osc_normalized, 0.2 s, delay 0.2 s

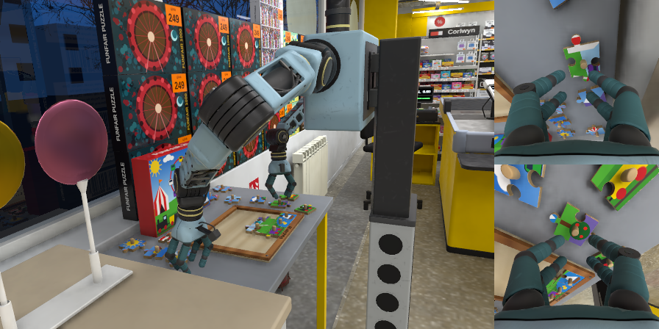R 307 -238 55, -9 11 -99, -81 -58 1, 32, tips 19 -24 131, 19 24 131, -19 23 131, -19 -24 131. L 337 344 62, 14 -4 -99, 23 97 -1, 32, tips 18 24 131, 19 -24 131, -19 -24 131, -19 23 131. Base. Camera -156 1012 518, 42 -87 -25, -90 -42 -5

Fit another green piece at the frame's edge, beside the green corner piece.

[0.000, 0.000, 0.000, 0.000, 0.000, 0.000, 0.41, 0.000, 0.000, 0.000, 0.000, 0.000, 0.000, 0.000, 0.000, 0.000, 0.000, 0.000, 0.000, -0.002, 0.001, -0.014, 0.000, 0.000, 0.000, 0.42, 0.000, 0.000, 0.000, 0.000, 0.000, 0.000, 0.000, 0.000, 0.000, 0.000, 0.000, 0.000, 0.000, 0.000, 0.000]
